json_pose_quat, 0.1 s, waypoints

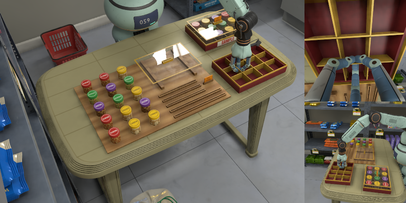R 583 211 34, 3 -1 -100, 84 -55 3, 0, tips 0 -7 145, 6 2 146, -8 5 147. Base. Camera 1420 -624 1048, -62 28 -73, 47 88 -6
{"arm": {"position": [0.583, 0.211, 0.034], "rotation": [0.011, 0.879, 0.476, 0.008], "gripper": 0.000, "thumb": [0.000, -0.007, 0.145], "index": [0.006, 0.002, 0.146], "middle": [-0.008, 0.005, 0.147]}, "base": [0.000, 0.000, 0.000]}

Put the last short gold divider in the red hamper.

{"arm": {"position": [0.583, 0.212, 0.033], "gripper": 0.010, "thumb": [0.000, -0.012, 0.144], "index": [0.012, 0.006, 0.146], "middle": [-0.013, 0.008, 0.146]}}
